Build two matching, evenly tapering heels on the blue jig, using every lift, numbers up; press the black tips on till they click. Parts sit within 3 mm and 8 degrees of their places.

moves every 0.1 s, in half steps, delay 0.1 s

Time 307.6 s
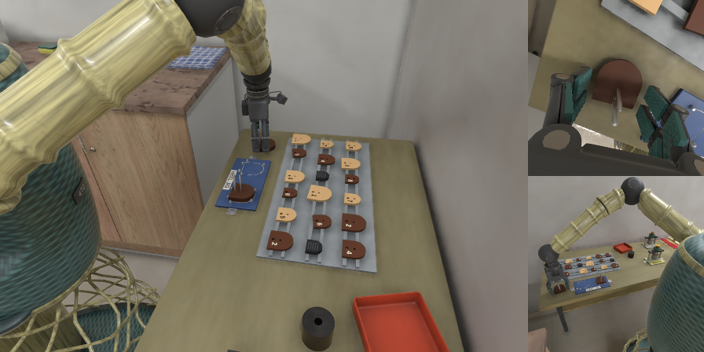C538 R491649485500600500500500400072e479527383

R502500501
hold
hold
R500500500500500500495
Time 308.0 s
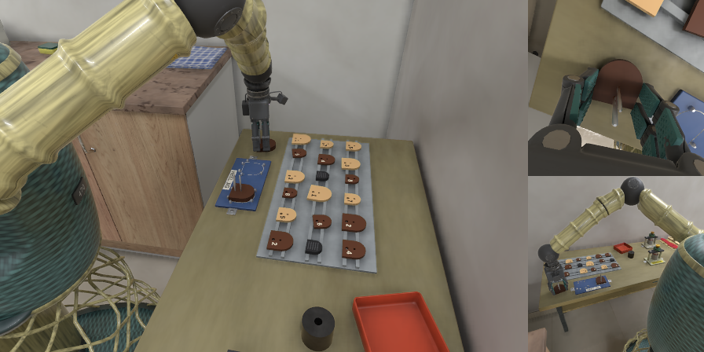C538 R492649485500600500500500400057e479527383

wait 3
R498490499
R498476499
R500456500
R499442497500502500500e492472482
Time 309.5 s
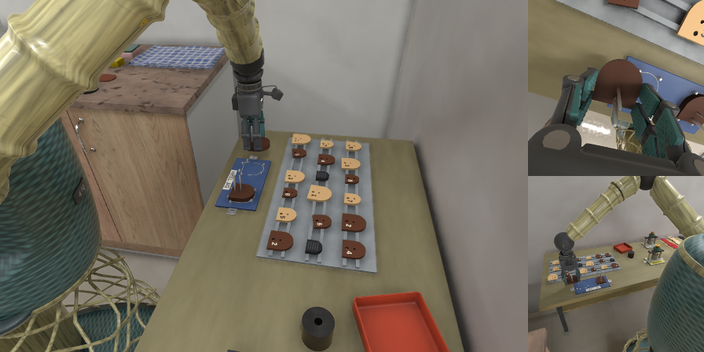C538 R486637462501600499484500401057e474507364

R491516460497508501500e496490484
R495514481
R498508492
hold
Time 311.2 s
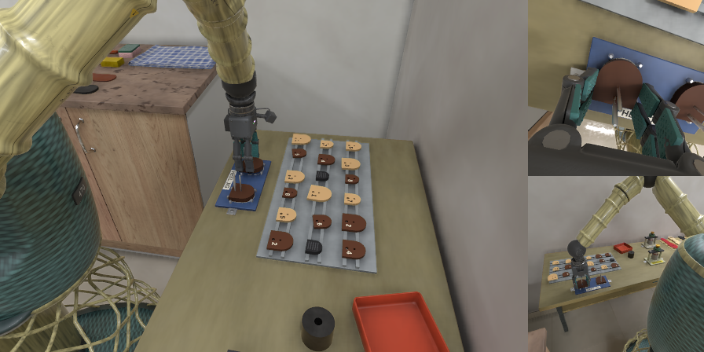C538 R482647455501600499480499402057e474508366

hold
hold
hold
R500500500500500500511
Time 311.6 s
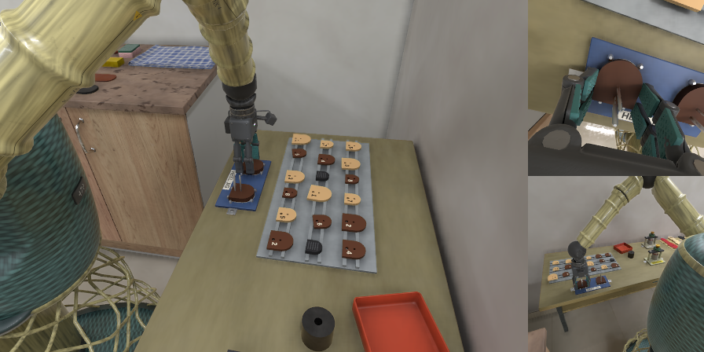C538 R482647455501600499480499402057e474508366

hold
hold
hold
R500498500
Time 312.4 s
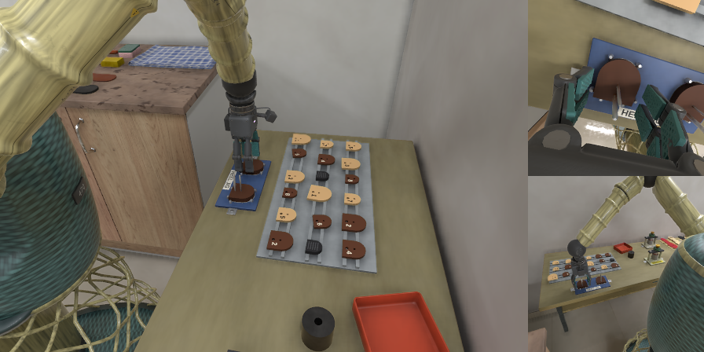C538 R482643455501600499480499402068e473505362

R510428510e490480473
R526442524500500500497e498494487
R550470542500498500500e515520511
R566496558e525542533
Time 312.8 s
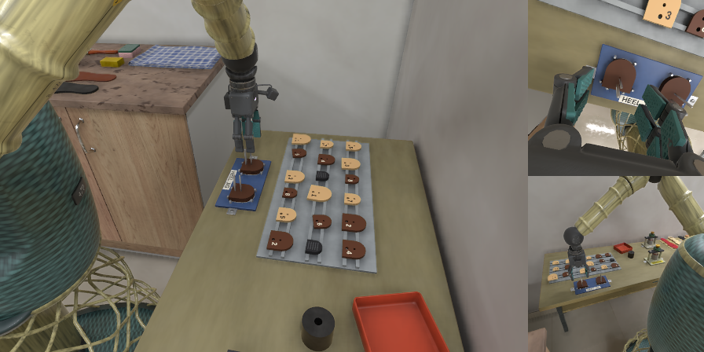C538 R486628458501600499480499402065e473504360

R578512570502498501500e529556546
R583516573502496501500e529564554
R581518572e527568557
R579522571501498498500e522570559
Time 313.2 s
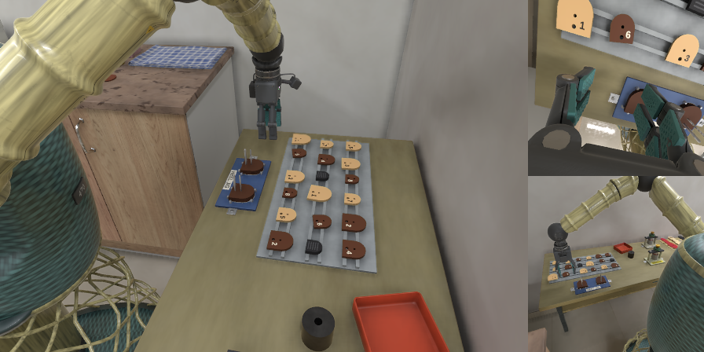C538 R505631476500600499482499402065e479518371

R571532561501498498500e518570557
R556540551e515566550
R537536535
R523528520
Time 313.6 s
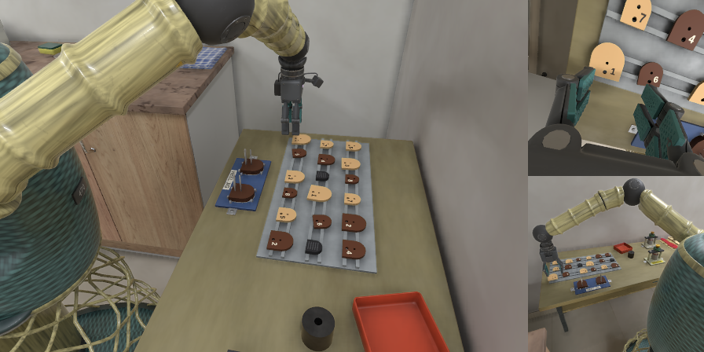C538 R517637486499600499483499401065e483532382

R511514509
hold
hold
hold
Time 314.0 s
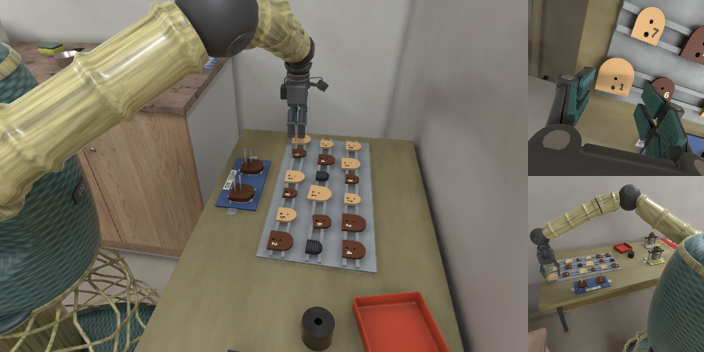C538 R519640488500600500483500401065e483534383

R499510502
R500522504
R500528504
R501528503
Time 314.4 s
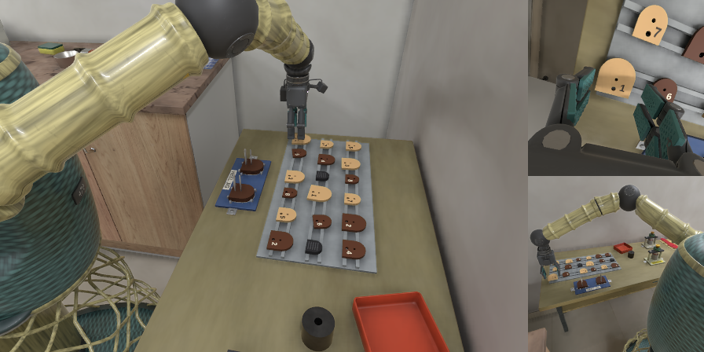C538 R519643489500600500483500401065e483536384

R502524501
R500518500
hold
R500502500500500500485
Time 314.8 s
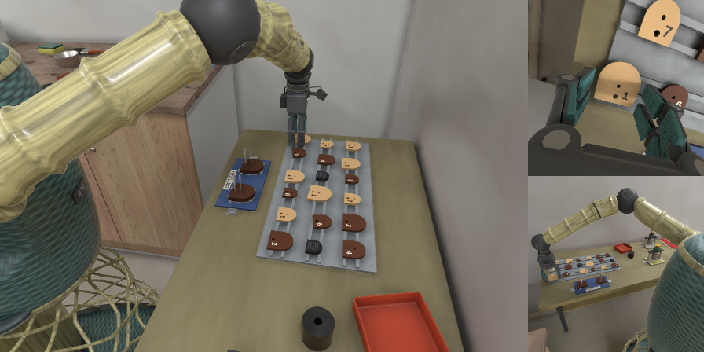C538 R519648489500600500483500401065e483538386

hold
hold
R500500500
hold
R501500498500500500494
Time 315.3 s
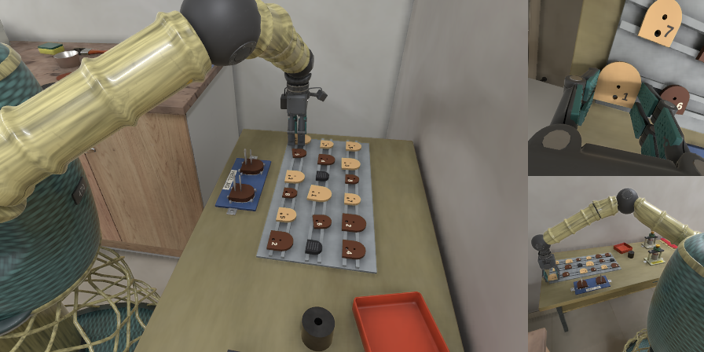C538 R520648489500600500483500401055e483538386

hold
R500500500
hold
R500494500
R500484500
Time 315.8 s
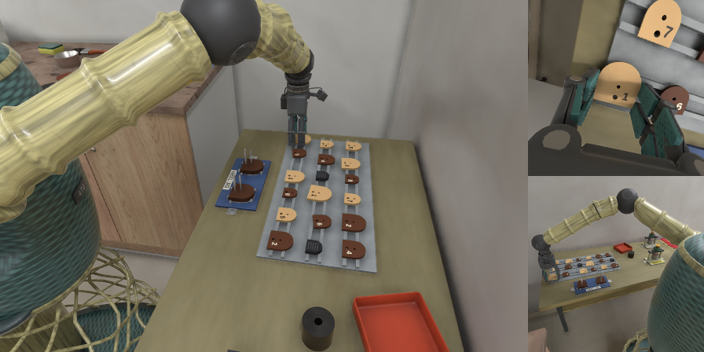C538 R520648489500600500483500401054e483538385

R498464499e500486488
R496444495
R488436484
R474440469
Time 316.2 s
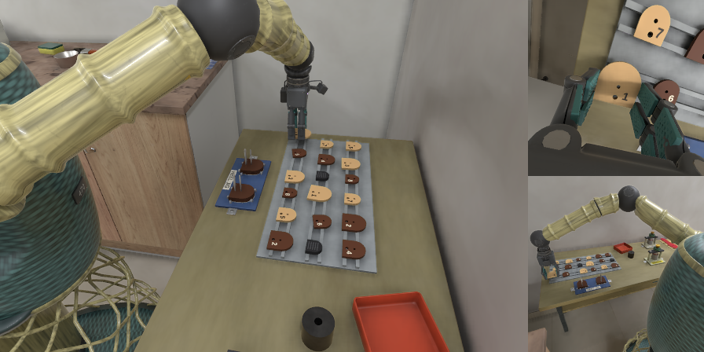C538 R519639488501600500483500401054e482531382

R463454449e492442445
R452468431499502502500e494442434
R445480423499504502500e490440432
R442482423499504502500e485442434
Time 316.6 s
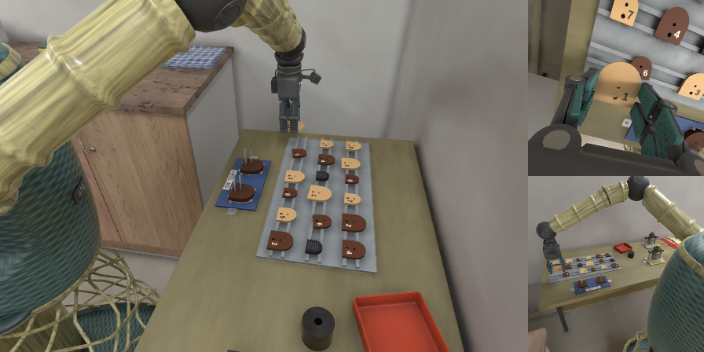C538 R510630475501600500482500402054e480517369

R441484422e482444435
R442486421499502502500e481448436
R442490432e481456448
R442496453499502502500e480466466
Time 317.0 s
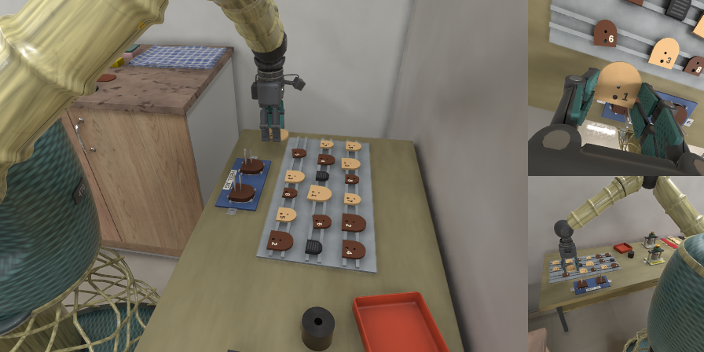C538 R498626458501600500480500402054e475505355

R449504476e485478487
R463508493e490488501
R479506500e495496504
R490504501
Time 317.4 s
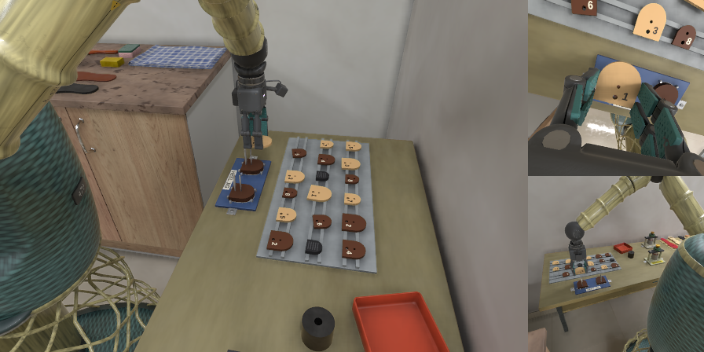C538 R488627454500600500480500402054e472502354

hold
R500500500
hold
R497500501
R489502503
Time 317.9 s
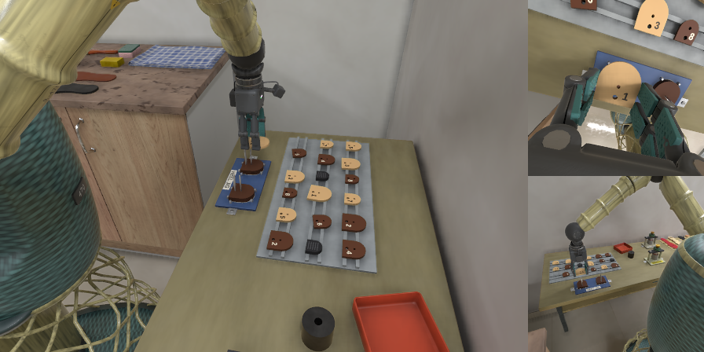C538 R487627453500600500480500402054e472502354

R483506506
R478510506
R481512505
R486512504
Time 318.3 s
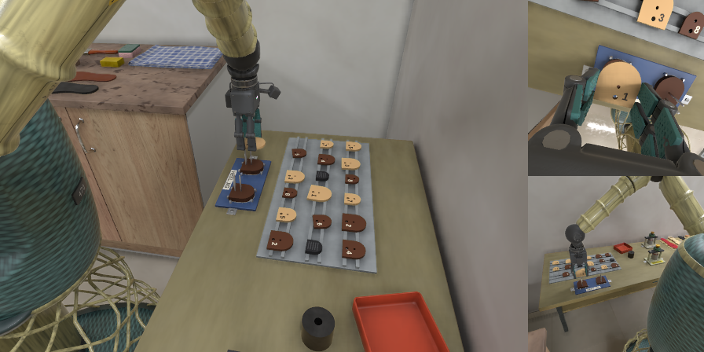C538 R483629455500600500480500402054e471501357

R492514502
R497514501
R500512500e508508502
R500510500e506506501
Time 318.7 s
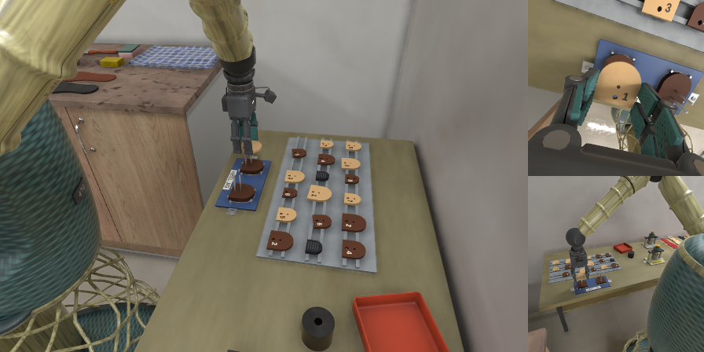C538 R482632455500600500480500402054e472502358

R500510500e502504504
R499510502e501504505
R500508500e502504504
R500504500e502502501
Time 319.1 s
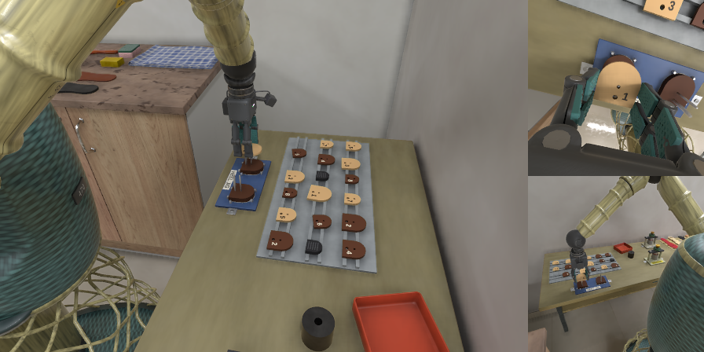C538 R482634455500600500480500402054e472503359

hold
hold
R500512500
R500526500
